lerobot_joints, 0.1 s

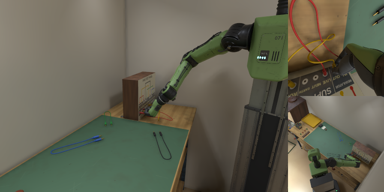R joints -44 65 104 -52 -25, 271 -592 54, 11 -94 -31, 51 32 -80, 0, tips 14 36 125, 16 57 127, 6 45 65, -10 43 57. Torso joints 768. Base. Camera 918 271 478, -57 -77 -28, -81 59 1
{"j1.pos": -43.5, "j2.pos": 65.3, "j3.pos": 103.8, "j4.pos": -52.1, "j5.pos": -25.1, "grip.pos": 0, "thumb_x.pos": 14.1, "thumb_y.pos": 36.3, "thumb_z.pos": 125.3, "index_x.pos": 16.1, "index_y.pos": 56.7, "index_z.pos": 126.5, "middle_x.pos": 6.4, "middle_y.pos": 44.7, "middle_z.pos": 64.6, "ring_x.pos": -10.1, "ring_y.pos": 42.6, "ring_z.pos": 57.2, "t1.pos": 768.4, "forward.pos": 0.0, "left.pos": 0.0, "turn_left.pos": 0.0}

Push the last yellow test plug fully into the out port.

{"j1.pos": -43.1, "j2.pos": 65.0, "j3.pos": 103.5, "j4.pos": -52.2, "j5.pos": -25.8, "grip.pos": 0, "thumb_x.pos": 16.0, "thumb_y.pos": 53.9, "thumb_z.pos": 119.8, "index_x.pos": 18.8, "index_y.pos": 40.5, "index_z.pos": 120.7, "middle_x.pos": 6.4, "middle_y.pos": 44.4, "middle_z.pos": 63.6, "ring_x.pos": -10.1, "ring_y.pos": 43.0, "ring_z.pos": 56.5, "t1.pos": 768.4, "forward.pos": 0.0, "left.pos": 0.0, "turn_left.pos": 0.0}
